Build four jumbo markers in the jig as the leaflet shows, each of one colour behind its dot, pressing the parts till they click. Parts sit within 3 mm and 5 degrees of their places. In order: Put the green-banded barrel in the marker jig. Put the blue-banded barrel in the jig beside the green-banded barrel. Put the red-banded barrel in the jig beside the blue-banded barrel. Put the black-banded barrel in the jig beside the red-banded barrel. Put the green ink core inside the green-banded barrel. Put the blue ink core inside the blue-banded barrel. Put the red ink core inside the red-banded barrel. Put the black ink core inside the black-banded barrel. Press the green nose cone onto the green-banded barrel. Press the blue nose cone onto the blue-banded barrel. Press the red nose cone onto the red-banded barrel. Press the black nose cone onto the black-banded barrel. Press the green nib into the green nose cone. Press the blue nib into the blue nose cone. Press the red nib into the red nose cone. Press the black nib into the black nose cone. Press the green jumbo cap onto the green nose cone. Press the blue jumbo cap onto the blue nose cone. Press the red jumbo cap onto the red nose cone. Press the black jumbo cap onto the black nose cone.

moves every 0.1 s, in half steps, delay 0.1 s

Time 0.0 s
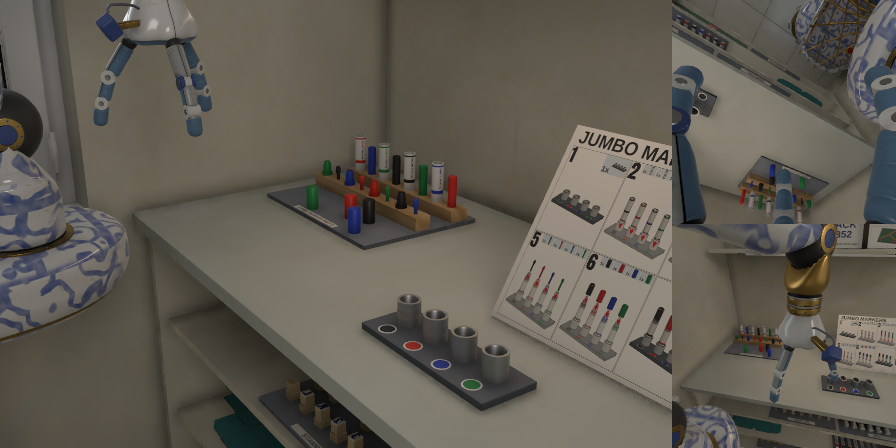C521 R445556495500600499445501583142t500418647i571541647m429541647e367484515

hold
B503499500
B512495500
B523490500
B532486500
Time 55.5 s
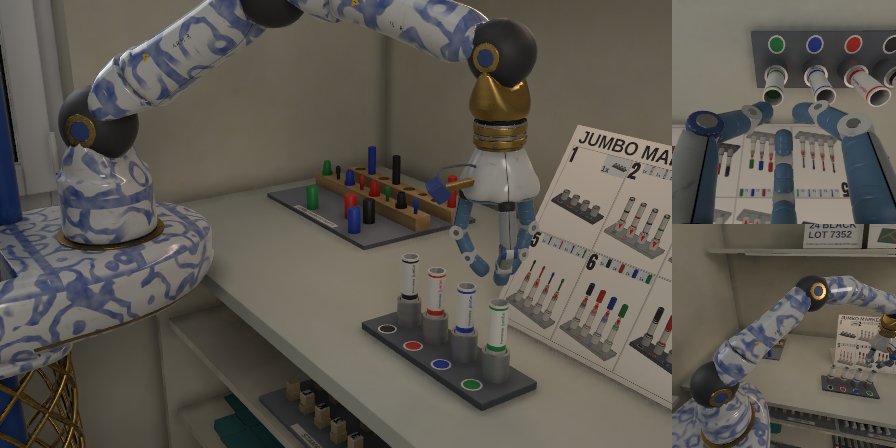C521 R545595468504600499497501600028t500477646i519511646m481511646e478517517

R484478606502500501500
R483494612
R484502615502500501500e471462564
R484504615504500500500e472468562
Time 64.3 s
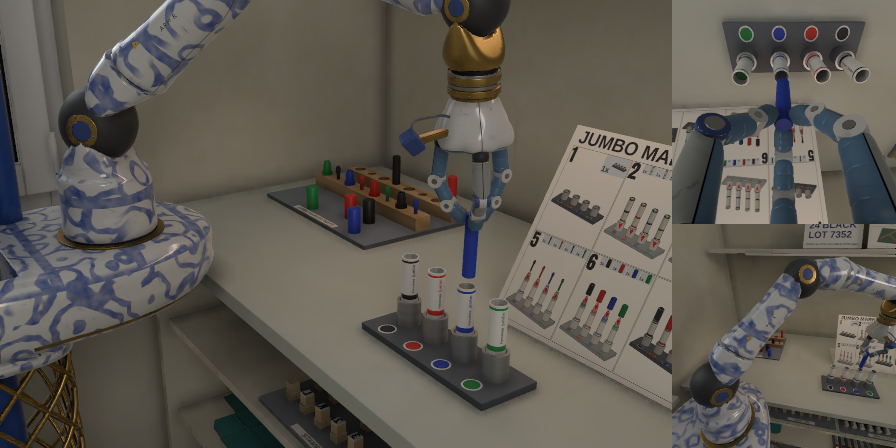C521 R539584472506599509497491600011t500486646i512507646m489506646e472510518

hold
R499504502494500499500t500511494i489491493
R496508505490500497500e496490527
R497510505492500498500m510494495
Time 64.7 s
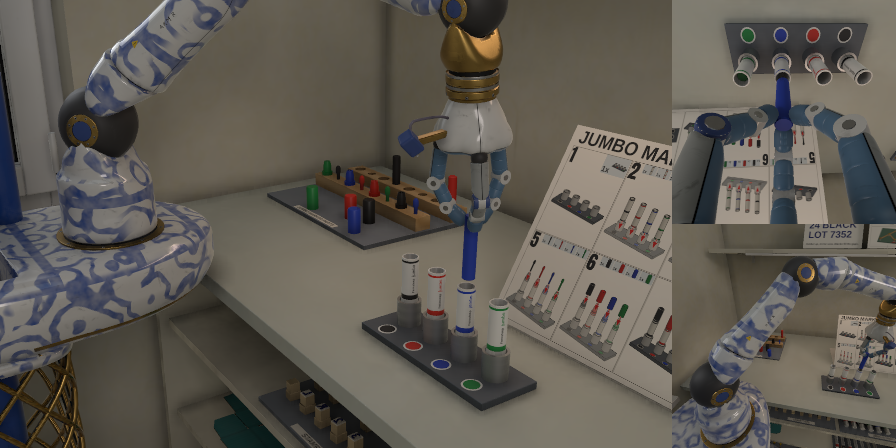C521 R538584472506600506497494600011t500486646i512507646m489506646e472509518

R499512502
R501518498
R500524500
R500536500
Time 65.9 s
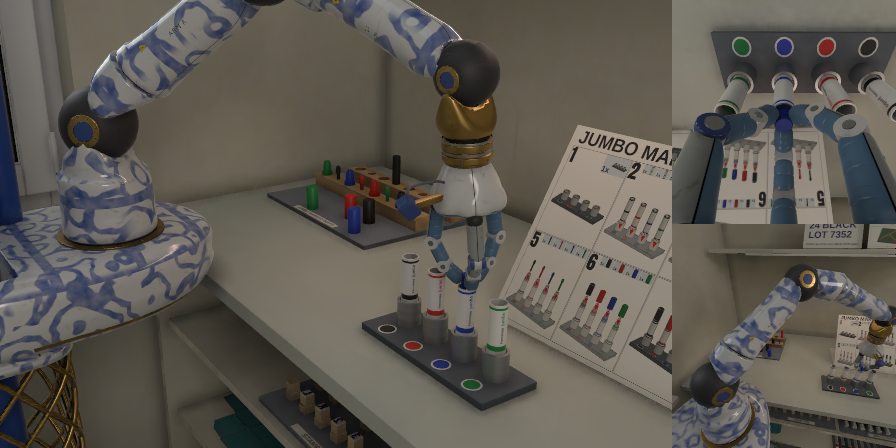C521 R538604472507600504496496600011t500486646i512507646m489506646e476513520

hold
Rt500508496i491494495m508495496
Rt500503499i497498499m503498499
R500502500t500499500i501500500m499500500
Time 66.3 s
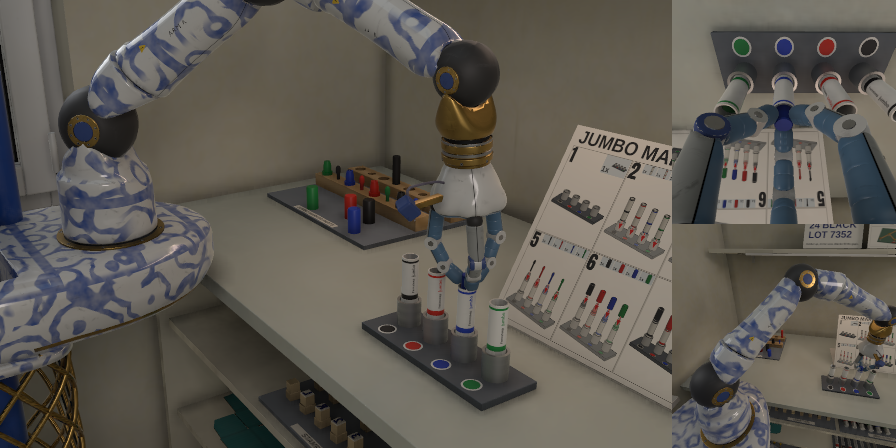C521 R538604473507600504497496600012t500485646i512507646m489506646e476513520

Rt500499500i501500500m499501500
R500500500t500498499i501501499m498501499
R501484507i502501500
R502470519t500495500i506503500m494503500
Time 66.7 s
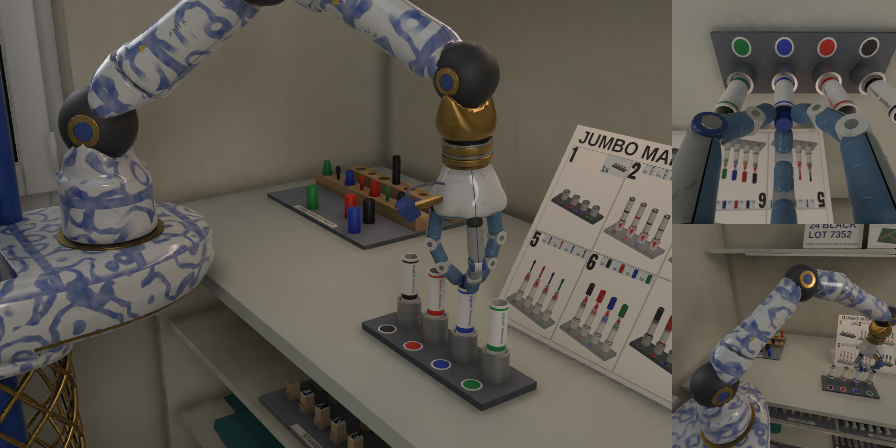C521 R538603473507600504497496600016t500483645i514508646m487507646e475513520

R505470549t500492501i508504501m492505501
R507482581m493505501
R510492603499500502500
R513498611t500498500i502501500m498502500e492486563
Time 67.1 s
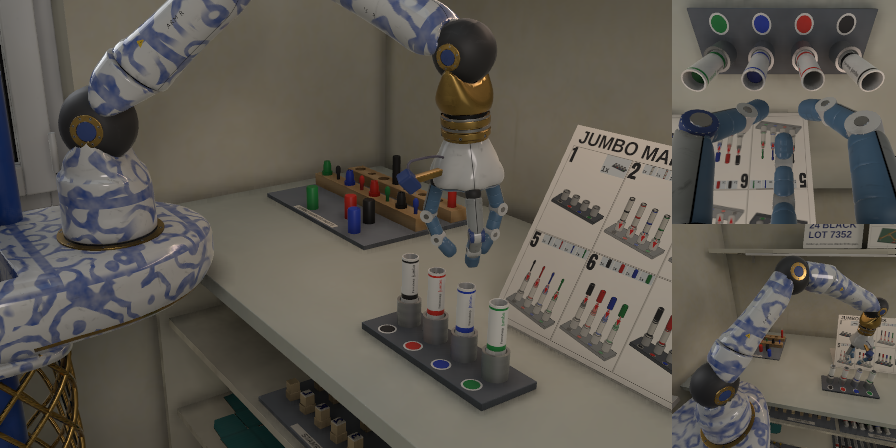C521 R540598485507600504497497600032t500475646i521512647m479512646e473509526

R513502615
R513502615501500503500m499500500
R514502613
R513504615498500504500
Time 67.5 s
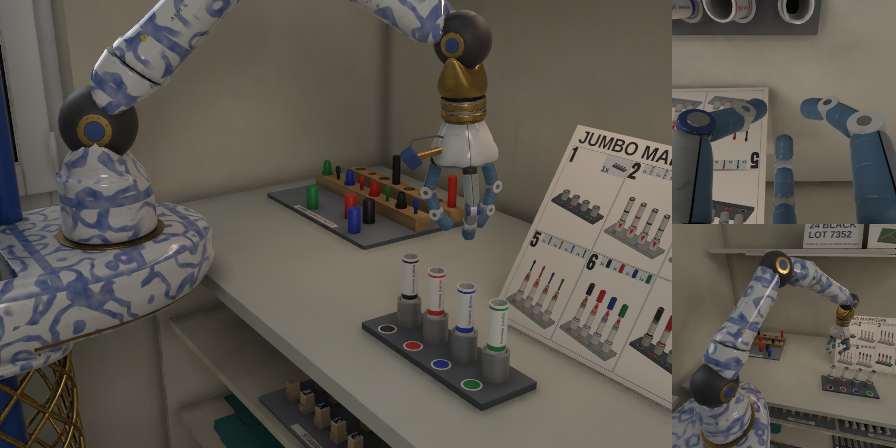C521 R544599512506600503497497600035t500474646i522513647m478513646e470506541

R513502615
R513502615499500502500
R511502614e498512555
R511502614501500503500
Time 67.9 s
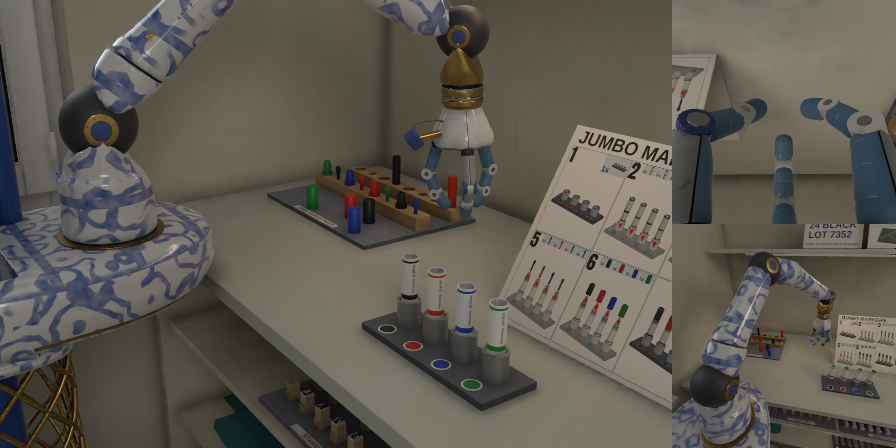C521 R546599534505600502497498600035t500474646i522513647m478513646e469506549

R513502615
R515502612499500502500
R514502613
R513502615
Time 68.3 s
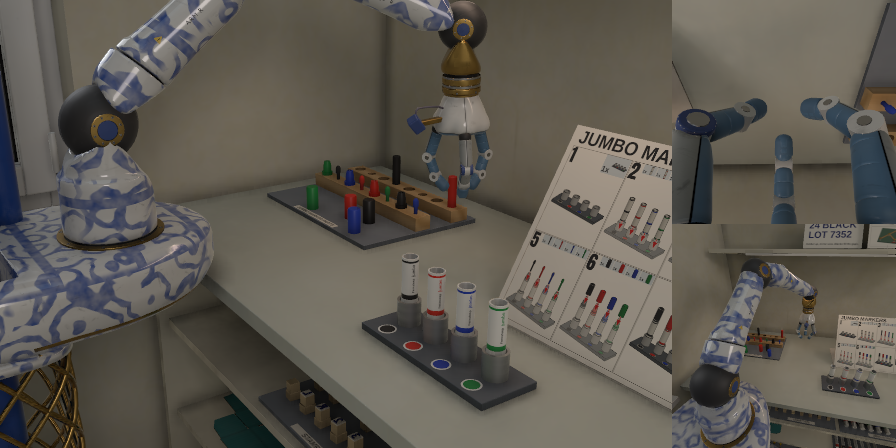C521 R550600558503600501497499600035t500474646i522513647m478513646e470511560

R512502613500500500500
R512502613499500502500
R514502613
R514504613
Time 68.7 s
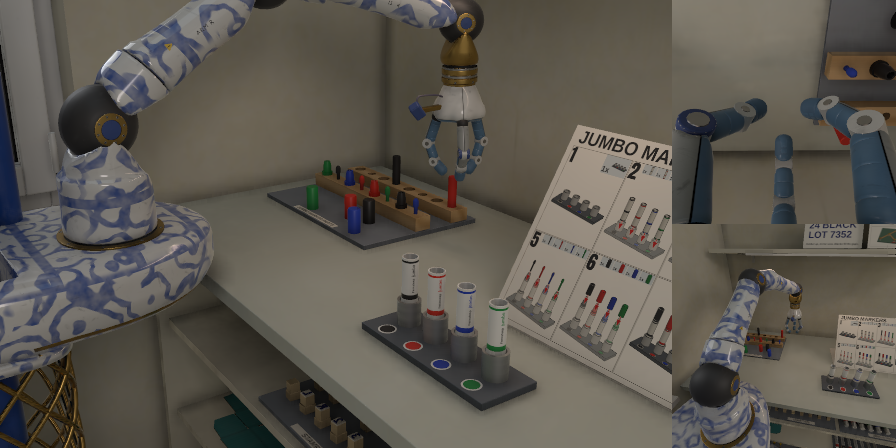C521 R553600583502600500497500600035t500474646i522513647m478513646e472518569

R513510606
R513518597
R509528569
R506532538
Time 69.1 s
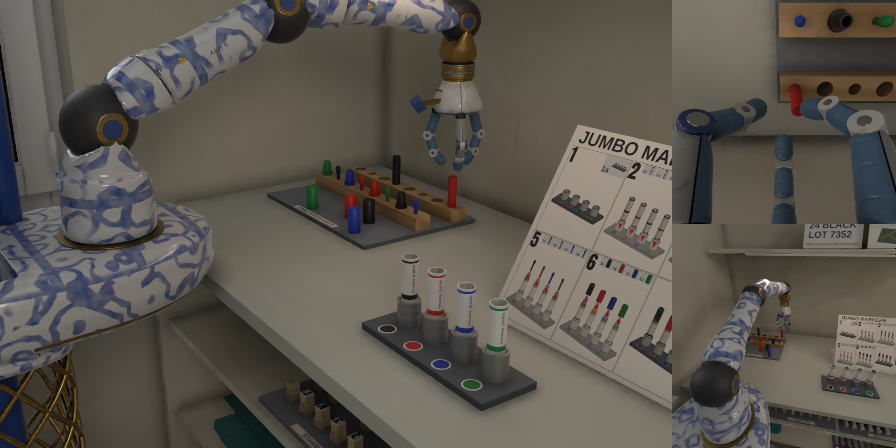C521 R556603605502600500497500600035t500474646i522513647m478513646e477532577

R504520515
hold
R500500500
hold
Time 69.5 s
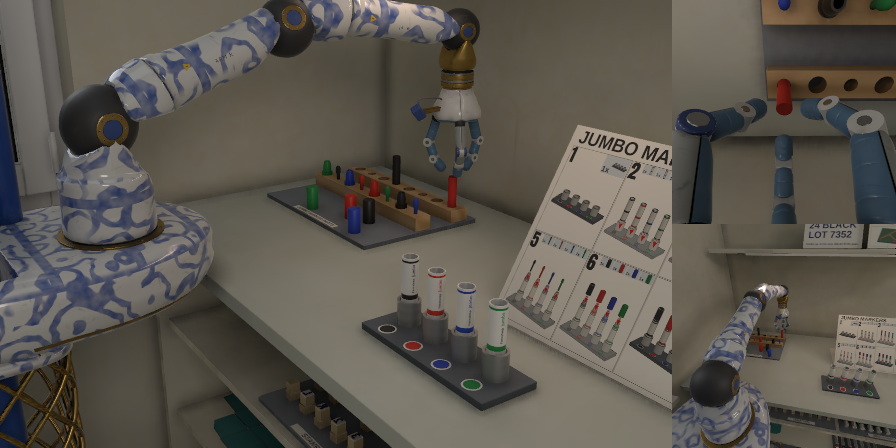C521 R556607608503600501497499600035t500474646i522513647m478513646e479538578

R500502500t500502500i497499500m502499500
R497512496t500504500i495498500m504498500
R495522496t500504500i495498500
R496522498t500504500i495497500m504498500
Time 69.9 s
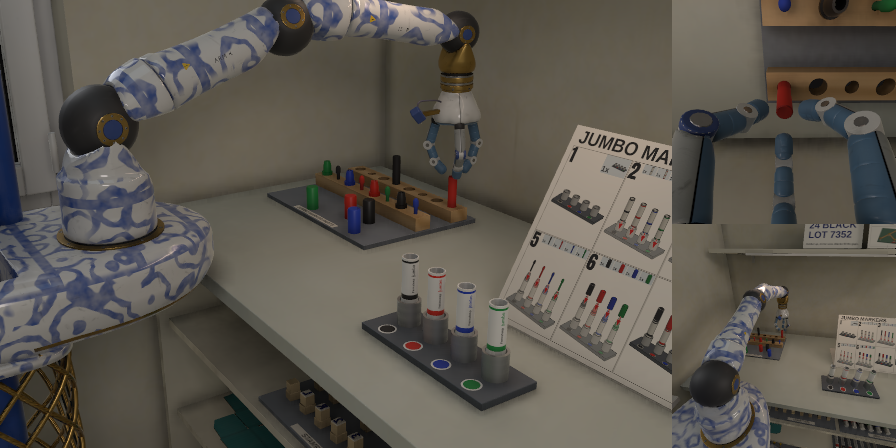C521 R556609608503600501497499600030t500477646i519511647m480511646e478537578

R498518499t500504500i496497500m504498500
R500510500t500504500i495497500m504498500
Rt500504500i495497500m504498500
Rt500504500i495497500m504497500
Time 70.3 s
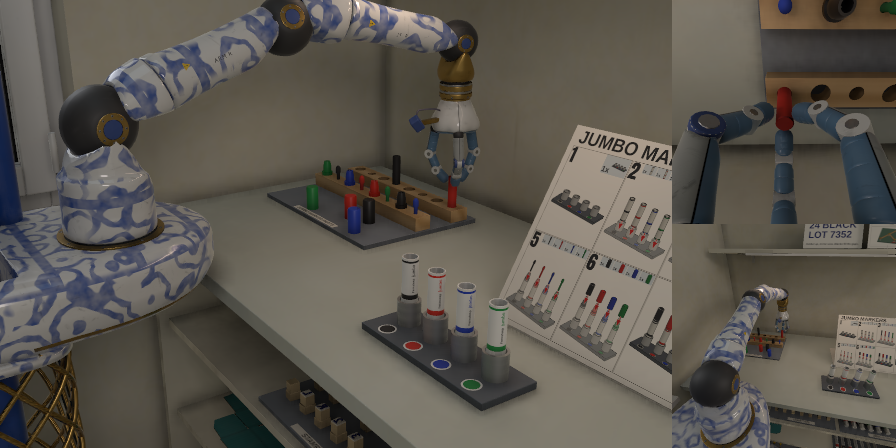C521 R556612608503600501497499600019t500482646i514508647m484509647e478538579

R500500500t500504500i495497500m504497500
Rt500502500i499499499m502499500
R500496500t500503498i494497496m505497497
R500480500t500507496i489494493m510494494
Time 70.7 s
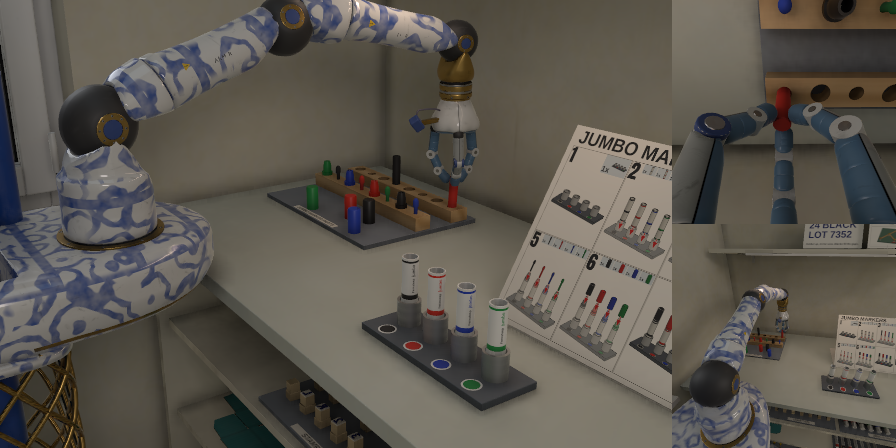C521 R556612608503600501497499600013t500484647i511507647m487508647e478538579

R499458497t500510494i486492491m514492491
R497436488t500510495m513493492e495476496
R495424473i487493493e489462490
R489430446m512493493e481440484
